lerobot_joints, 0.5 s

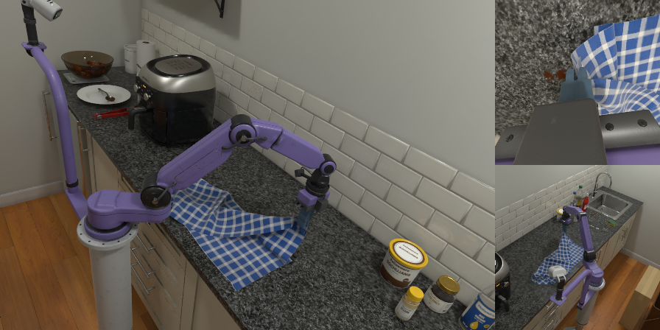R joints 32 -1 40 74 -2 70 60, 494 -311 114, -8 0 -100, -100 1 8, 3. Camera -245 -765 809, 60 60 -53, 77 -62 16
{"j1.pos": 32.3, "j2.pos": -1.1, "j3.pos": 40.2, "j4.pos": 73.8, "j5.pos": -2.2, "j6.pos": 69.8, "j7.pos": 60.0, "grip.pos": 3}

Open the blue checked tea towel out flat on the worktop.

{"j1.pos": 28.2, "j2.pos": -1.2, "j3.pos": 64.1, "j4.pos": 39.0, "j5.pos": -2.3, "j6.pos": 81.8, "j7.pos": 63.8, "grip.pos": 5}
